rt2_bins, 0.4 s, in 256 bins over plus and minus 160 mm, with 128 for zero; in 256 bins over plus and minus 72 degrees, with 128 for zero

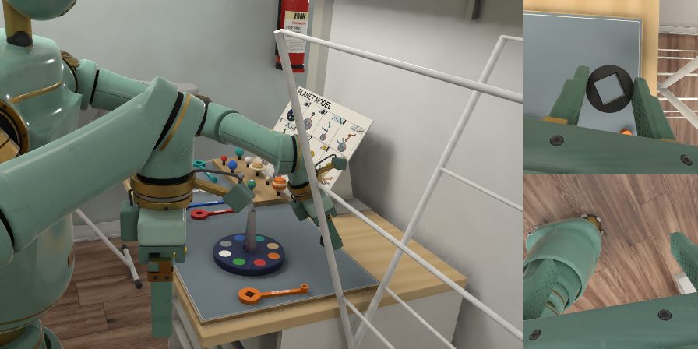R 338 -367 245, 0 0 -100, 0 -100 0, 110. L 669 22 105, 50 2 -87, 8 -100 2, 42. Base. Camera 353 -890 601, 16 92 -36, 99 -15 7

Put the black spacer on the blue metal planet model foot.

0 128 128 128 128 128 128 0 57 165 164 129 128 192 181 128 128 128
